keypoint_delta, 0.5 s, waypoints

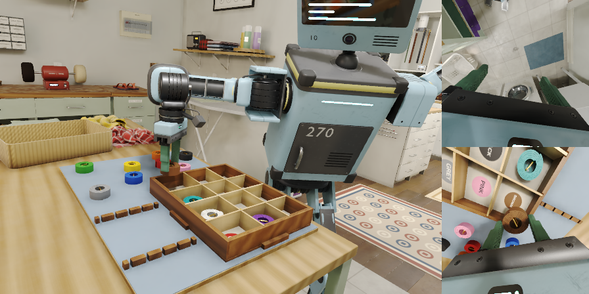R -116 290 769, -1 100 0, -26 0 -97, 53. L 779 56 720, 0 100 0, 100 0 8, 110. Base. Camera 1278, 2 29 96, 100 -8 0

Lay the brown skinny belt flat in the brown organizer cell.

R521515494499499492505499510 L500500500 B501500500
